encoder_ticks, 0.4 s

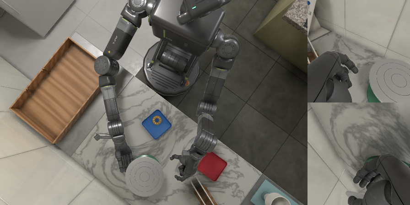R joints 81 8 -72 51 -116 25 5, 785 45 110, 77 59 24, 19 14 -97, 25, tips 15 27 124, 21 67 125, 4 66 125, -12 67 122, -28 69 109. L joints 61 13 0 99 13 -100 58, 642 253 203, 43 -50 -75, -75 -66 0, 45, tips 15 -6 121, 15 -88 122, 6 -43 74, -10 -40 66, -22 -39 60. Torso joints 222. Base. Camera 478 73 1108, -7 -4 -100, -45 89 -1
2968,2144,1224,2625,726,2333,2108,25,15,27,124,21,67,125,4,66,125,-12,67,122,-28,69,109,2744,2196,2044,3169,2199,912,2704,45,15,-6,121,15,-88,122,6,-43,74,-10,-40,66,-22,-39,60,222,0,0,2048

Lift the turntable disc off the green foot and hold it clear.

2980,2075,1222,2550,727,2330,2102,11,15,34,124,21,58,126,4,58,125,-12,59,122,-28,60,109,2746,2196,2044,3168,2198,912,2704,45,15,-6,121,15,-88,122,6,-43,75,-10,-40,65,-21,-39,60,222,0,0,2048
